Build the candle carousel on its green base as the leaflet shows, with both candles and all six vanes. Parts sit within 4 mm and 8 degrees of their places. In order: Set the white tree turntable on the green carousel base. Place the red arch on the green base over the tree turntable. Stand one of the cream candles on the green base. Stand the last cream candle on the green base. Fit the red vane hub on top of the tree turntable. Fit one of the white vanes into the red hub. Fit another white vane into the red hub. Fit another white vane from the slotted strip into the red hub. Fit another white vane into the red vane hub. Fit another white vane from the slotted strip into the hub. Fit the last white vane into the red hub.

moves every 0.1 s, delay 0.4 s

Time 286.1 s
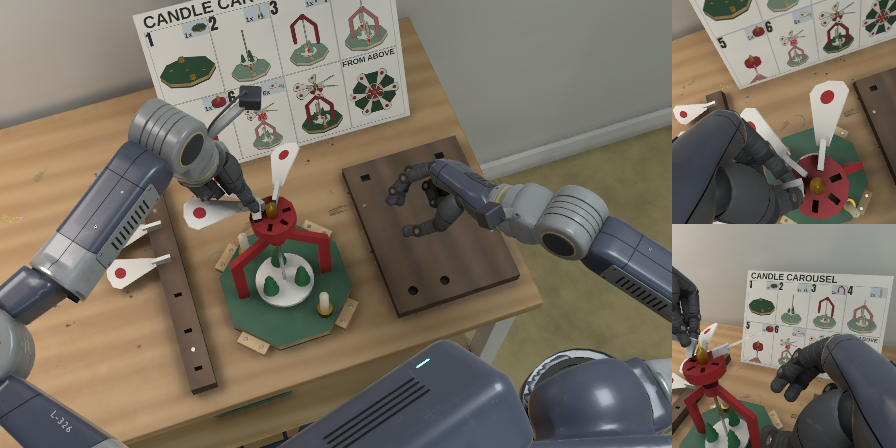C564 R520759379433574489469486594029t515525624i524569625m506569625r490540566l479539559e631739321 L467763386547583470537451421000t516462625i516445626m507456568r490458560l478459554e406714316

L500502499
L500501500
hold
L500500500501500500500
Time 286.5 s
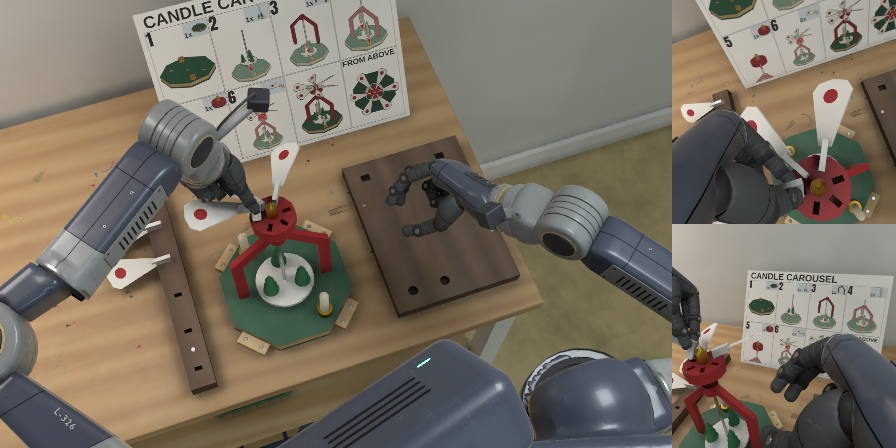C564 R520759379433574489469486594029t515525624i524569625m506569625r490540566l479539559e631739321 L467764386543585471540452422000t516462625i516445626m507456568r490458560l478459554e407712317

L499500497508501499500
L498500493515501497500e481501479
L498499491518500496500
L498500491518500497500
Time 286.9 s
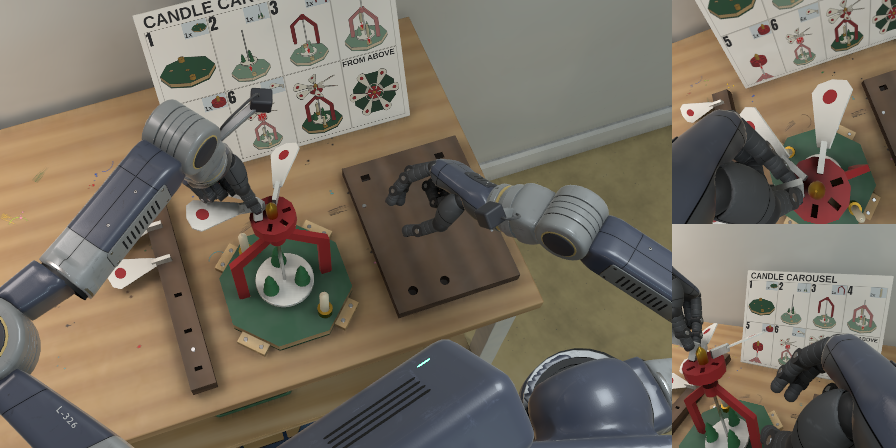C564 R520759379433574489469486594029t515525624i524569625m506569625r490540566l479539559e631739321 L468765387543585471541452422000t516462625i516445626m507456568r490458560l478459554e408713318

L499501491517499498500
L499501492515498498500
L500502493513498498500
L500502494511498499500e493504488
